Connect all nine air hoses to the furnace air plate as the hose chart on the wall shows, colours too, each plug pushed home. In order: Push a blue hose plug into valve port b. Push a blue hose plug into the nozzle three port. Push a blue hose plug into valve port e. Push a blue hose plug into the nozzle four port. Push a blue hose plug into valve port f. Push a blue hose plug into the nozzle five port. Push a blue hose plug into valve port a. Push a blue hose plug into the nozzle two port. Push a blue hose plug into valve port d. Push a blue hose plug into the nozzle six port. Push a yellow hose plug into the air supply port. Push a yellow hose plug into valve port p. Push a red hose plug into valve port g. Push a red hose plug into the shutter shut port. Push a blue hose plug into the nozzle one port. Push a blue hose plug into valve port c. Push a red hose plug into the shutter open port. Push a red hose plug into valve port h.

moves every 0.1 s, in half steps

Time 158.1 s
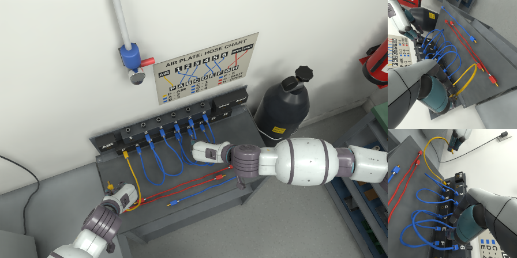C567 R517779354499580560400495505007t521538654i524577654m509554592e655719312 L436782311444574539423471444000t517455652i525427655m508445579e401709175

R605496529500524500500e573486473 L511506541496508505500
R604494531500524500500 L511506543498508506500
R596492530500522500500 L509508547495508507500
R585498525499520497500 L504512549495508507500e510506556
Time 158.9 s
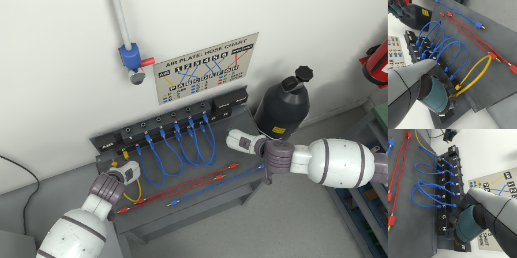C567 R547777362512580558404495528007t521538654i524577654m509554592e676715303 L435787334444572540420465452000t516455652i525427655m508445579e406714197

L479510552
R500500500 L484506539t511464484
L490504524
L494502515
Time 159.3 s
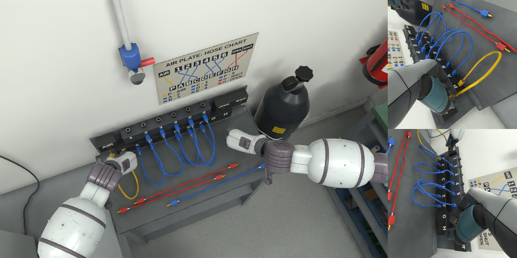C567 R547777362513580558404495528007t521538654i524577654m509554592e677715303 L432788341444572540420464452000t517455652i525428655m508445579e408716204

hold
hold
hold
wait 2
L497502503506498502500
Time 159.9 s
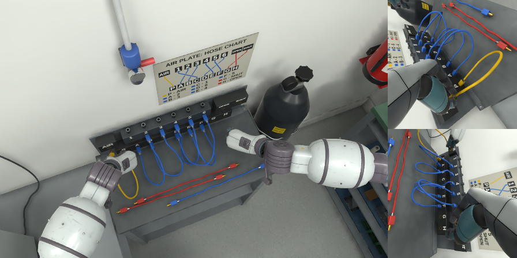C567 R547777362513580558404495528007t521538654i524577654m509554592e677715303 L432788342444572541420465452000t517455652i525428655m508445579e409716204

L494506504509492504500
L494506504509492506500
L497500507
L497498507
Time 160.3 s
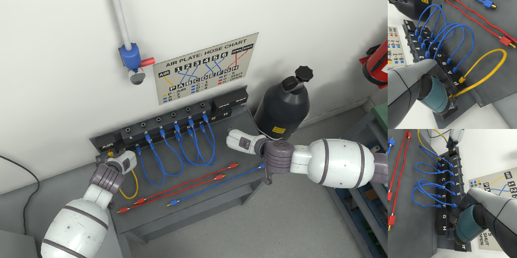C567 R547777362513580558404495528007t521538654i524577654m509554592e677715303 L431788343440568542423465447000t517455652i525428655m508445579e409718204

L497500507
L497502507
L496500509
L496500509500498500500
